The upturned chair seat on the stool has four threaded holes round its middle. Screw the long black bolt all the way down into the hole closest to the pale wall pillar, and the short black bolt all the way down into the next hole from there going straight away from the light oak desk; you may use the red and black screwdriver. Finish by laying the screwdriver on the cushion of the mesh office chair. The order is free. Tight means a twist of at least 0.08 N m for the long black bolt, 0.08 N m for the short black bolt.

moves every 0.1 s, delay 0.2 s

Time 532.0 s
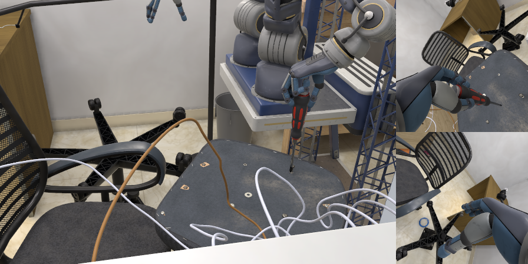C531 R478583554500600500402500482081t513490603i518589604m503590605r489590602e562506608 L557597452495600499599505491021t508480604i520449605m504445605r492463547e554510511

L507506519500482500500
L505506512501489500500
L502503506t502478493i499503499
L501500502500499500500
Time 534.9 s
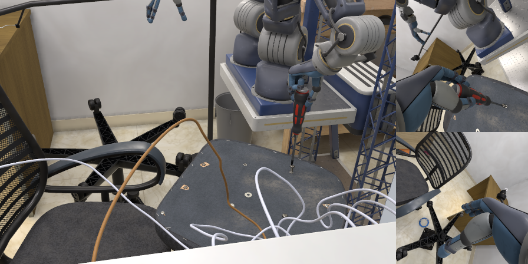C531 R478583554500600500402500482081t513490603i518589604m503590605r489590602e562506608 L561604463497600504547505412021t512480604i519448604m507445605r492464547e547515500

L501501500501527500500t502478493m498516493e465511497
L501502500501529500500e441521497
L501501499500532500500e427531501
L500501499499535500500e425538506
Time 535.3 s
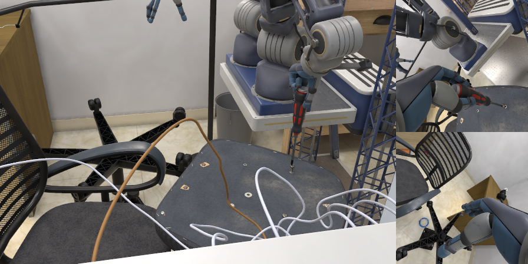C531 R478583554500600500402500482081t513490603i518589604m503590605r489590602e562506608 L562604463499600505508505400020t513479604i519448604m504445605r492463547e533520498

L500500500500532499500m501517492e439536510
L500500500500519499500e467521507
hold
Lt500478493m498515493
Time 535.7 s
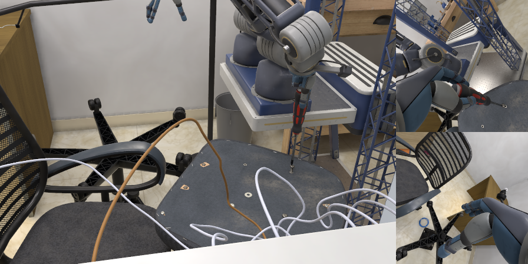C531 R477583554500600500402500482081t513490603i518589604m503590605r489590602e562506608 L562604462502600505468505406021t513480604i519448605m507445605r492464547e509532501

hold
hold
L501498501m499516492
L501496501500497500500e498503499
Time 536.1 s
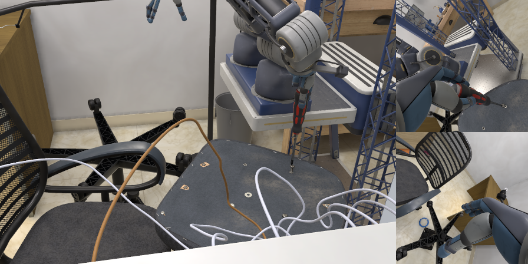C531 R478583554500600500402500482081t513490603i518589604m503590605r489590602e562506608 L562604462502600505467505406021t512480604i519448605m505445605r492464547e509532501

L500496501500488499500e497507493
R501499501 L499497501499483498500e498507490
L500498501499489499500
hold
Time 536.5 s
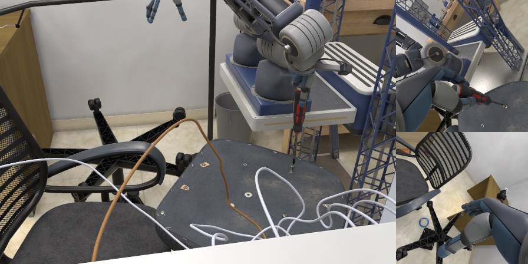C531 R478583554500600500402500482081t513490603i518589604m503590605r489590602e562506608 L561603463503600504481505402021t512480604i519448605m506445605r492464547e508534499

L501499500
hold
L500499500
L499500501
L498500501
hold
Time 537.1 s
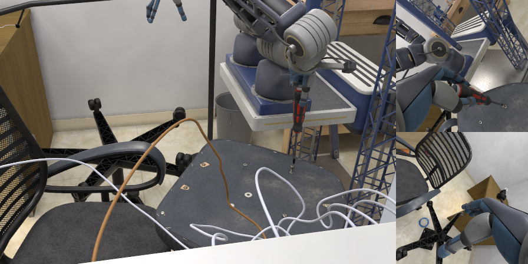C531 R478583554500600500402500482081t513490603i518589604m503590605r489590602e562506608 L561603463503600504484505401021t512480604i519448605m506445605r492464547e508534498

hold
hold
L501500501
L501501501
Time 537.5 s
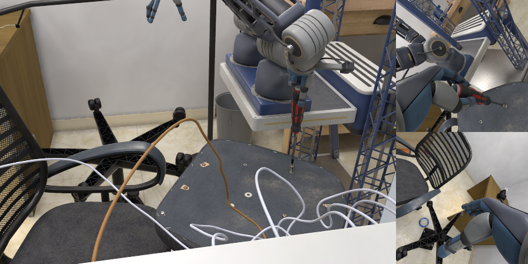C531 R478583554500600500402500482081t513490603i518589604m503590605r489590602e562506608 L560603463503600504484505401021t512480604i519448605m506445605r492464547e508535498

L501502501
L501502501t501478493i500503499
L501502501
hold
